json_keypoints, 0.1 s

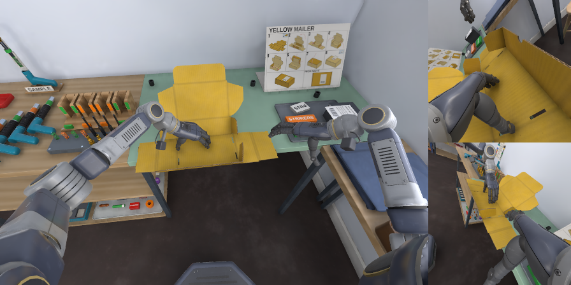R 475 -276 878, -7 22 -97, 65 75 12, 96, tips 15 -37 106, 21 130 107, 4 130 108, -13 131 105, -30 124 85. L 586 61 774, 12 -2 -99, -7 100 -3, 96, tips 15 13 122, 21 -106 124, 4 -107 125, -13 -107 122, -28 -103 103. Base. Camera 105 -3 1400, 62 -3 -78, -4 -100 0
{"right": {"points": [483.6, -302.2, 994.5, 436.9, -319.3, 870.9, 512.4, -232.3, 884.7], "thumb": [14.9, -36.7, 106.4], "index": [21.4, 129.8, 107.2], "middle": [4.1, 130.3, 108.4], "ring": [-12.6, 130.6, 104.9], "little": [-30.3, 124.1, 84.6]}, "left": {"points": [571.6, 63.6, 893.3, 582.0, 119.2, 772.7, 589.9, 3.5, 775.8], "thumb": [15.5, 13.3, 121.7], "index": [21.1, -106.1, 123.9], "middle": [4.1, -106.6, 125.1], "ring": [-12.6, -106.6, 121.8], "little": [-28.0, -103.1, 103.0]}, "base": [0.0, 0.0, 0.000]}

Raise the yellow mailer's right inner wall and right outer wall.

{"right": {"points": [479.3, -330.4, 955.9, 445.6, -350.4, 828.5, 509.2, -255.7, 849.7], "thumb": [14.8, -36.8, 106.3], "index": [21.3, 130.0, 107.1], "middle": [4.1, 130.2, 108.4], "ring": [-12.7, 130.8, 104.8], "little": [-30.5, 125.4, 83.7]}, "left": {"points": [569.7, 60.5, 877.1, 579.1, 116.5, 758.0, 584.4, 6.9, 757.4], "thumb": [12.3, 7.1, 123.0], "index": [21.2, -106.8, 124.0], "middle": [8.0, -99.8, 127.4], "ring": [-12.5, -105.7, 121.8], "little": [-27.9, -104.2, 102.1]}, "base": [0.1, 0.0, 0.000]}
